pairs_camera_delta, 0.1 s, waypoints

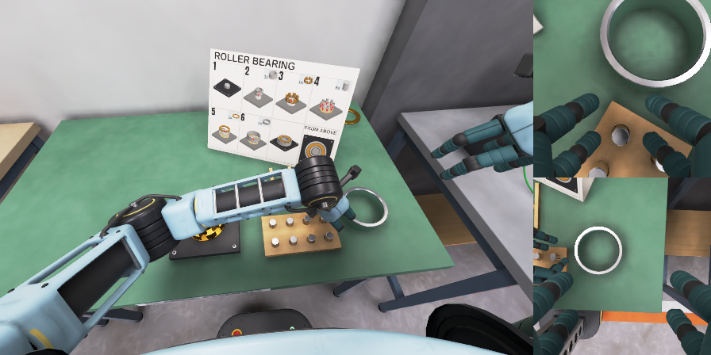R 331 -29 342, -5 32 95, 99 -13 9, 78, tips 19 -48 131, 19 47 131, -19 47 131, -19 -47 131. L 162 80 535, 36 33 87, 58 65 -49, 37, tips 18 26 131, 19 -26 131, -19 -27 131, -19 26 131. Base. Camera 538, 0 -60 -80

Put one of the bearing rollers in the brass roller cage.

R: position x=+0 y=+0 z=+0 rotation rx=-0.1 ry=-0.3 rz=+0.0 grip=+1 index index_x=+0 index_y=+0 index_z=+0 middle middle_x=+0 middle_y=+0 middle_z=+0 ring ring_x=+0 ring_y=+0 ring_z=+0 | L: position x=+0 y=+1 z=+0 rotation rx=-0.2 ry=-0.7 rz=-0.6 grip=-1 thumb thumb_x=+0 thumb_y=+0 thumb_z=+0 index index_x=+0 index_y=+0 index_z=+0 middle middle_x=+0 middle_y=+0 middle_z=+0 ring ring_x=+0 ring_y=+0 ring_z=+1 | base forward=+0 left=+0 turn_left=+0.0
